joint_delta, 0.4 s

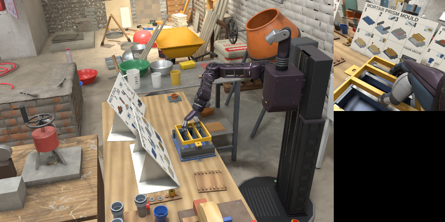R joints 86 25 -99 100 53 -47 88, 527 78 98, -9 40 -91, 98 21 -1, 51, tips 11 7 105, 17 71 105, 3 72 105, -11 72 102, -23 73 92. Torso joints 595. Base. Camera 640 1540 1031, 1 -88 -48, -100 2 -6

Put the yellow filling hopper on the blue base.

R490498498490494507497485t505549481i500471493m500485497r500493500l500498501 B500500500
